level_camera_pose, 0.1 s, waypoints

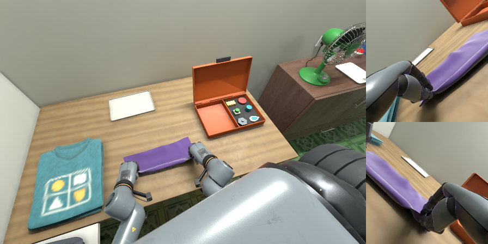R 43 716 324, -16 94 29, -45 -33 83, 0, tips 17 31 123, 23 46 123, 6 47 125, -13 47 121. L -210 716 244, -6 96 29, 15 30 -94, 0, tips 16 -40 125, 24 -54 125, 6 -52 126, -13 -48 121. Base. Camera 755, 0 81 59, 100 0 0
R511679331484594529455467583000t500500500i500500500m500500500r500500500 L447679311494596529515530406000t500500500i500500500m500500500r500500500 B500500500

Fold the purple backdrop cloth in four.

R511682330482594531455465582000t501513496i499493497m500496498r500502501 L448682309495595531515531406000t503480493i499510496m500507497
